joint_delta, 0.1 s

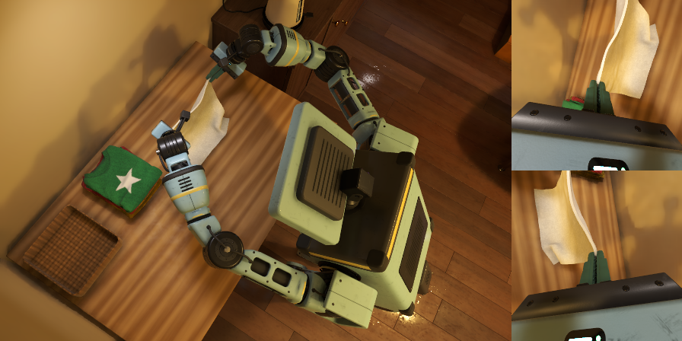R joints 128 47 -70 78 92 -75 -58, 691 -277 219, 49 37 -79, 87 -11 48, 3. L joints 138 7 -87 51 103 -64 -60, 721 -29 218, 37 -49 -79, -87 11 -48, 3. Torso joints 286. Base. Camera 348 463 1412, 6 -38 -92, -92 -38 10

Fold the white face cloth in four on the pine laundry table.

R489488501468493516476501 L486468505439495508464497 B500500500
